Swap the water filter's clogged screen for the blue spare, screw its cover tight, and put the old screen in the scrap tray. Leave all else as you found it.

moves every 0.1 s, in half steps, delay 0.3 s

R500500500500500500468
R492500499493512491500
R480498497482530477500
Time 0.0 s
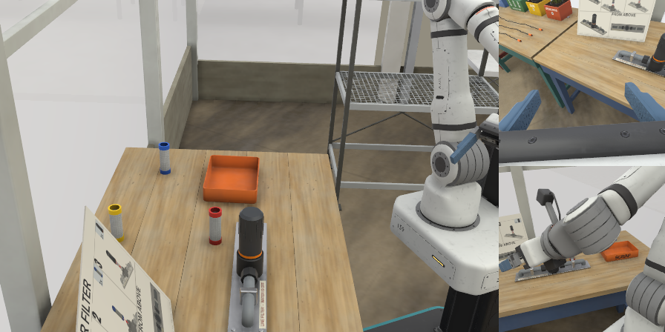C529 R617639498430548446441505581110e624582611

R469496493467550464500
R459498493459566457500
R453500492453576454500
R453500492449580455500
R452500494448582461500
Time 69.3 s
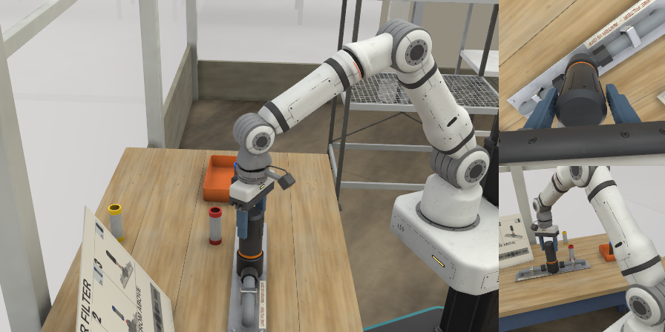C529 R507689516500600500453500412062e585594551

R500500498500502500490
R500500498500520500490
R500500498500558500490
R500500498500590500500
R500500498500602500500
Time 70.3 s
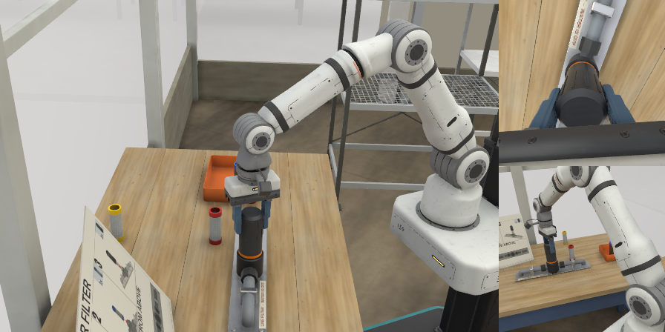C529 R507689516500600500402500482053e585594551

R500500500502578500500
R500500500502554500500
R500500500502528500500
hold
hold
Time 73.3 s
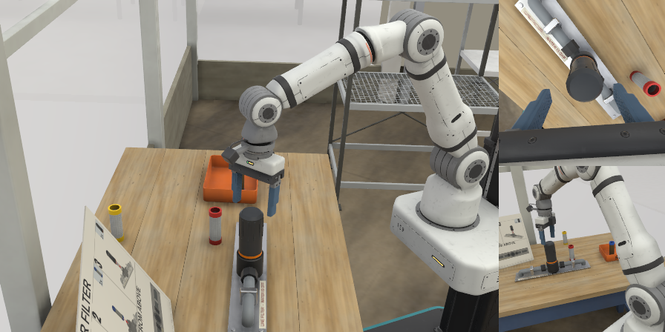C529 R510670517493599491418500557080e599585559

R558480520454500531500
R548484518461500526500
R533488512473500518500
R521492508482500511500
R510496502
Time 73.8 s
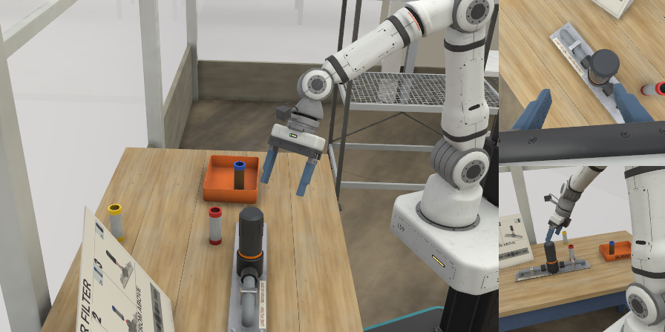C529 R525664522467582452418500557080e627575572

R502498500498500502500
hold
hold
hold
hold
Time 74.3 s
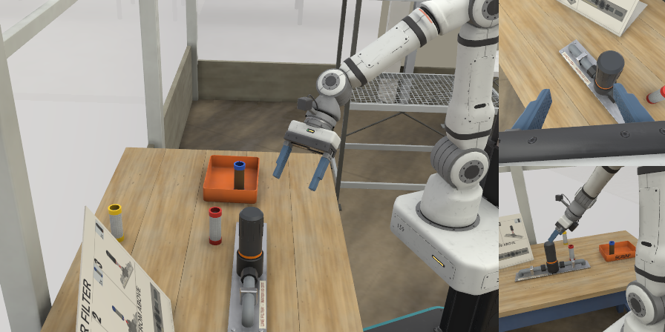C529 R529663523461573444418500557080e631575574

hold
hold
hold
hold
hold
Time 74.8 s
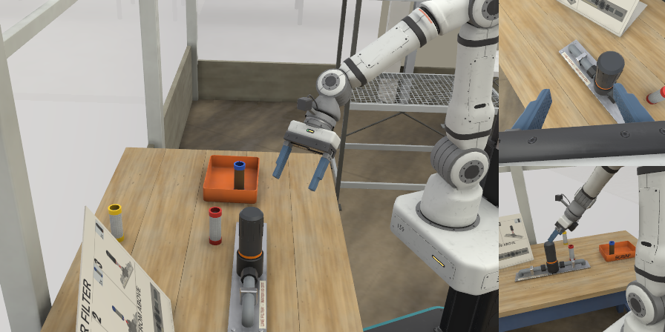C529 R529663523462573444418500557080e631575574

hold
hold
hold
hold
hold
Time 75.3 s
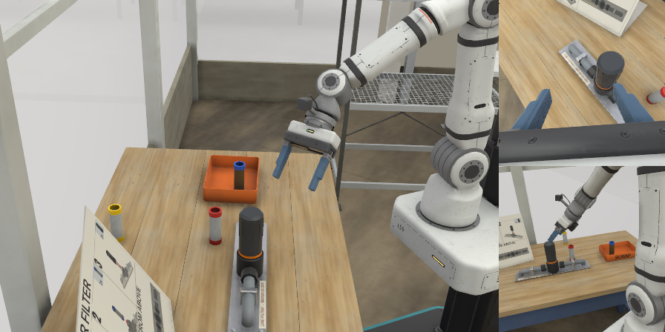C529 R529663523462573444418500557080e631575574

done
